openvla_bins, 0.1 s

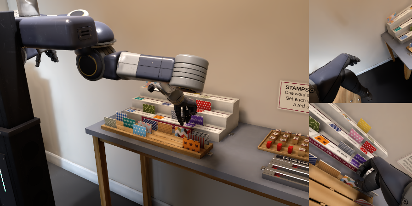R 123 77 1257, 10 91 39, 60 -37 71, 13, tips 15 33 124, 23 61 126, 7 61 125, -10 41 65, -22 39 59. L -523 -199 1447, 5 94 33, -48 31 -82, 96, tips 15 12 123, 21 -106 124, 4 -106 125, -13 -107 122, -28 -104 102. Base. Camera 589, -5 -94 -33

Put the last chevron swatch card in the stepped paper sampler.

128 129 128 128 128 128 34 128 128 128 128 128 128 128 128 128 128 128 128 128 128 128 128 128 128 128 128 128 255 128 128 128 128 128 128 128 128 128 128 128 128 128 128 128 128 128 128
